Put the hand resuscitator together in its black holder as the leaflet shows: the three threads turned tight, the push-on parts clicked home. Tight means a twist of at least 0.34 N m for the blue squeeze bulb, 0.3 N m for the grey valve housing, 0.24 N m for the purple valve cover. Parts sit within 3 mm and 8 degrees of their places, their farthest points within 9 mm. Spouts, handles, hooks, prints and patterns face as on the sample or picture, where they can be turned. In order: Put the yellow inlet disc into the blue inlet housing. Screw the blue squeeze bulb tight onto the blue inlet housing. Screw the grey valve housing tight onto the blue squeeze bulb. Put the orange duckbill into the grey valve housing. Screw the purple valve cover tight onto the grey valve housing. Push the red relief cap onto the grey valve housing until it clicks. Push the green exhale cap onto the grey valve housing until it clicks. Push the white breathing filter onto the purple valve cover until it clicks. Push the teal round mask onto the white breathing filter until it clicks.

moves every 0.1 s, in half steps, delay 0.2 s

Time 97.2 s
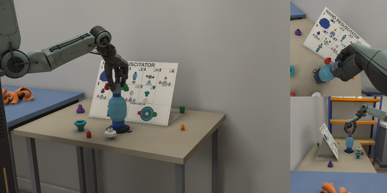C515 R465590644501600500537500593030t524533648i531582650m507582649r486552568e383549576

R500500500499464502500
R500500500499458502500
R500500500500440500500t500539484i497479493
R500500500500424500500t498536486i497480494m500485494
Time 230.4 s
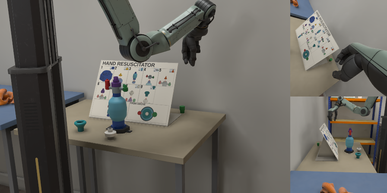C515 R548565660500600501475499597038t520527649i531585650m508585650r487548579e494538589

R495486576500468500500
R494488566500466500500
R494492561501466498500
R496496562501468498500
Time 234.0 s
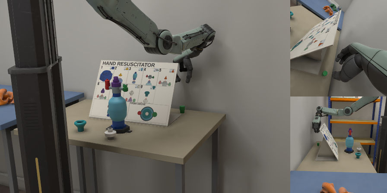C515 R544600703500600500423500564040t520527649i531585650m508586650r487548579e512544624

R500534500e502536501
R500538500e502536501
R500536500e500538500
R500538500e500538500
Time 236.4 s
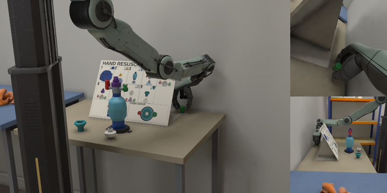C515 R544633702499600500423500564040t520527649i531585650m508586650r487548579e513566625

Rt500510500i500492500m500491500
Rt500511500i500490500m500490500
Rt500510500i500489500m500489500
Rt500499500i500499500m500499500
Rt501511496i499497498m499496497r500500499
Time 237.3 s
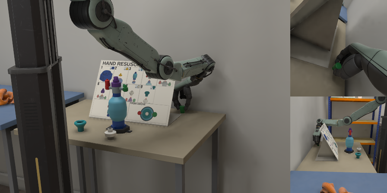C515 R544633702499600500423500564019t520539648i530577650m508576650r487548577e513566625

Rt502527490i498485495r500500497
Rr500500497
Rr500501497
R500496500r500501497
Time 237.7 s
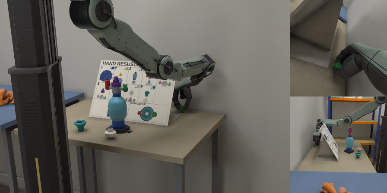C515 R544633702499600500423500564018t520539648i531576650m508576650r487548573e513566625

R500486500e498488499
R500476500r500501497e498474499
R498468499e498466499
R498460499e498464499
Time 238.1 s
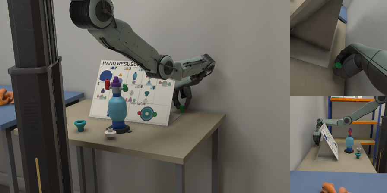C515 R544630703500600500423500564018t520539648i531576650m508576650r487549570e513564625

R500452500r500502499e498464499
R500456500e498464499
R500462500e500464500
R500466500e500464500
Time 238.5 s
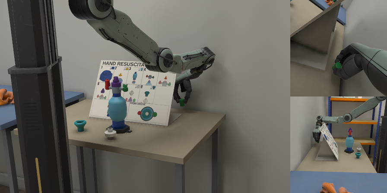C515 R544620702500600500423500564018t520539648i531576650m508576650r487551568e513556624

R500464500e500464500
R500464500e498464499
R500464500e498464499
R500466500e498464499
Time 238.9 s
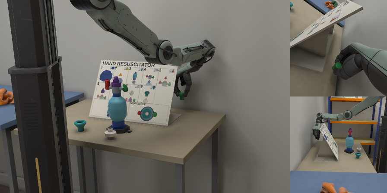C515 R544613703500600500423500564018t520539648i531576650m508576650r487552567e513548624

R500464500e498464499
R500464500e499464497
R500464500e499464497
R499466497e501464498
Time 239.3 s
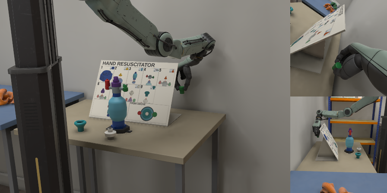C515 R544604703500600500423500564018t520539648i531576650m508576650r487552567e513540624

R501462498e499462497
R500462500e500462500
R500464500e500462500
R500462500e500462500
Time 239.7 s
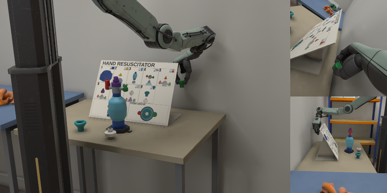C515 R544597702500600500423500564018t520539648i531576650m508576650r487552567e513532624

R500462500e500462500
R500464500e498462499
R500464500e498462499
R500462500e498464499
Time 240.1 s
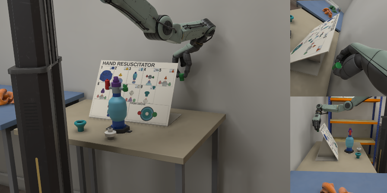C515 R544588703500600500423500564018t520539648i531576650m508576650r487552567e513523624

R498464499e498466499
R498464499e498464499
R500462500e500460500
R500464500e500460500
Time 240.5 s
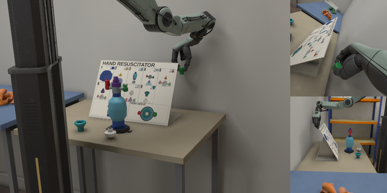C515 R544580702499600500423500564018t520539648i531576650m508576650r487552567e512515624

R500470500e500460500
R500480500t501527490e500468500
R500490500e498482499
hold
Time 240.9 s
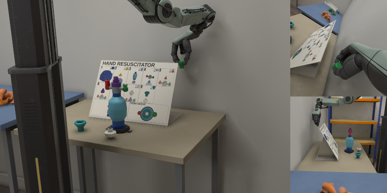C515 R544573703500600500423500564018t520539648i531576650m508576650r487552567e513507625

hold
hold
hold
R494480494500506500500
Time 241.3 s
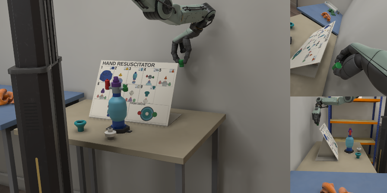C515 R544573703500600500423500564018t520539648i531576650m508576650r487552567e513506625

R488462488500512500500
R481458482500516500500
R475460476500518500500
R472464472500518500500
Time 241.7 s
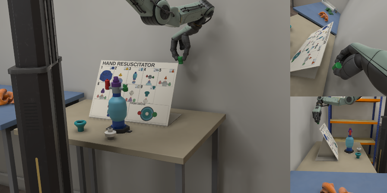C515 R541567701500600500428500570018t520539648i531576650m508576650r487552567e509514620

R470466473499518502500
R464468470499522502500
R460470465499526502500
R455472457499530502500
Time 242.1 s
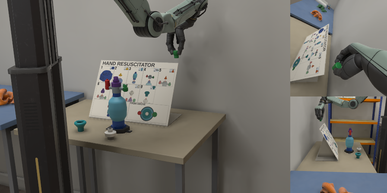C515 R534558693500600500442500582018t520539648i531576650m508576650r487552567e501525612

R450476454500534500500
R449484453500536500500
R450494454499538502500
R451502457499538502500
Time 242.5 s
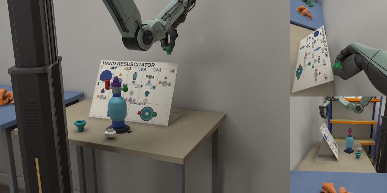C515 R523554683500600501465499594018t520539648i531576650m508576650r487552567e490536601

R451508457499536502500
R452514455500536500500
R452518455500538500500
R449522453499538502500
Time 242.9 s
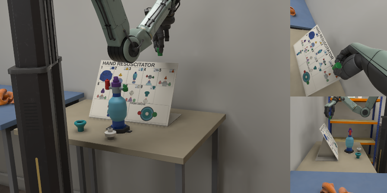C515 R513555675500600501490499600018t520539648i531576650m508576650r487552567e476544588

R447526452497536501500
R443528448498536499500
R438532440500536500500
R432534434500534500500
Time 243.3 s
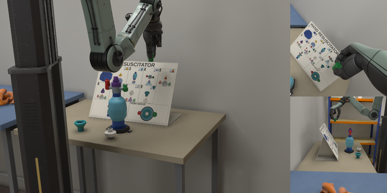C515 R502561664500600500520500598018t520539648i531576650m508576650r487552567e461548572

R430534431500528500500
R431532429500522500500
R432532430500518500500
R440532437499514502500
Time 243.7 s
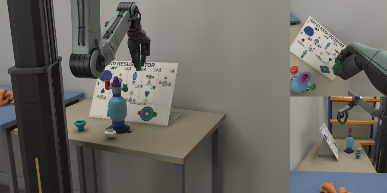C515 R486568649500600501541499591018t520539648i531576650m508576650r487552567e449547547

R454532452499512502500
R473524470499510502500
R488512488
hold
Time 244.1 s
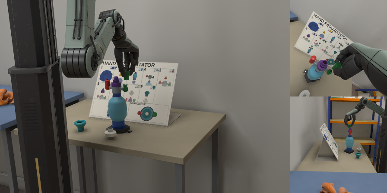C515 R476574637500600501550499586018t520539648i531576650m508576650r487552567e449542528

hold
R500500500t501526491i498485495m499484493
R501502498
R501508498503502499500
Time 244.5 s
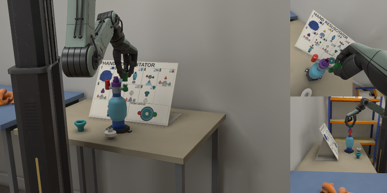C515 R476575638500600500550500586018t520539648i531576650m508576650r487552567e449542528

R500510500504502500500
R498510499509500501500
R498510499509500501500
R499512497506500501500
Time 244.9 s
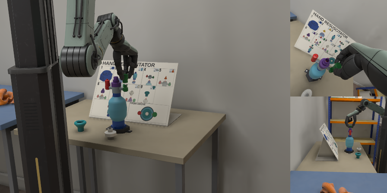C515 R476577638500600504551497586018t519538648i531575649m508576650r487552567e448541525

R501512498504500500500
R500512500
R500512500
R500512500
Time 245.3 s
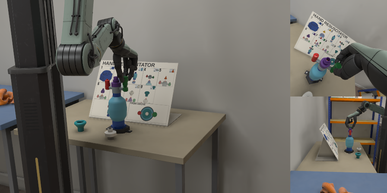C515 R476579638499600507551494586018t519538648i531575649m508576650r487552567e447540522

R500510500
R500510500t503527490i497486495m499485494
R500510500
R500512500
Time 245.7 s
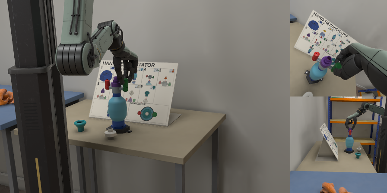C515 R476581638500600508551494586018t519538648i531575649m508576650r487552567e447539522

R500516500
R500520500
R500524500
R498528499t503529489i498487496m499486494
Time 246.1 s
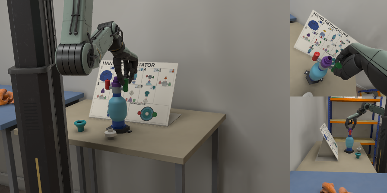C515 R476582638500600508551493586018t519538648i531575649m508575649r487552567e447539522

R498532499499500502500
R501500503500500500500
R499498502497500501500
hold
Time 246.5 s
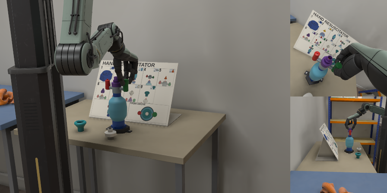C515 R476582638500600509551493586018t519539648i531576650m507576649r487552567e447539521

hold
hold
hold
R500500500t503526491i498488496m500487495
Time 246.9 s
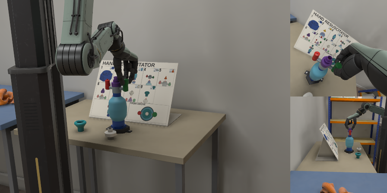C515 R476582638500600508551493586018t519539648i531575650m507576649r487552567e447539522

Rt501512497i499495499m500494498
Rt500499500i500501500m500499500
Rm500501500
Ri500501500
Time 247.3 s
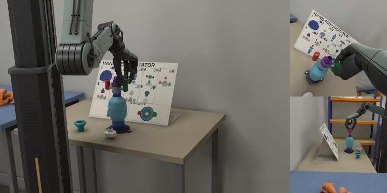C515 R476582638500600508551493586020t519537648i531576650m507576649r487552567e447539521

R500500500t500500499i500501500m500501500
Rt500499500i500502500m500502500
Rt500494500i500506500m500506500r500499502
Rt500492500i500506500m500508500r500498506
Rt500494500i500503500m501504500r500497508
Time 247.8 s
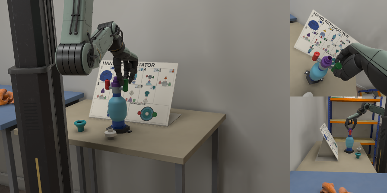C515 R476582638499600508551493586024t519535648i531579650m507579650r487552568e447539521

R500498500t501498500m501500500r500498508
R500482500500504500500t501497501i500503500m500502500r500499506
R502460497500508500500t500494500i500507500m500506500
R511452486500518500500t500491500i500510500m500509500r500500502
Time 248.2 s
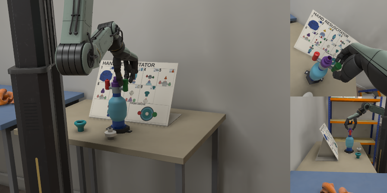C515 R476580638500600508552493585036t519528648i531584650m508584650r487548578e448539522

R519458472497530501500t500490500i499510500m500510500
R522482459496536500500
R523508453496538500500i500503500
R514532457497538501500
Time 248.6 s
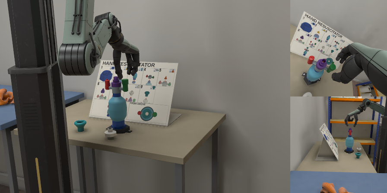C515 R479572632501600507568494573059t519518649i530595650m508595650r487548579e450539520

R501546463497538501500t500499500
R489556471495538501500
R483558478495538501500
R475560483497538501500
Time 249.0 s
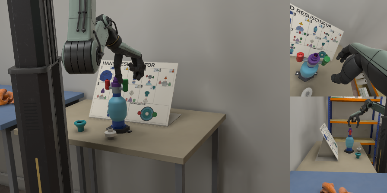C515 R480580624501600505584496554061t519516649i531596650m508596650r487548579e457537517

R469560486497536501500
R464558490497536501500
R460558493497538501500
R457558493498538503500
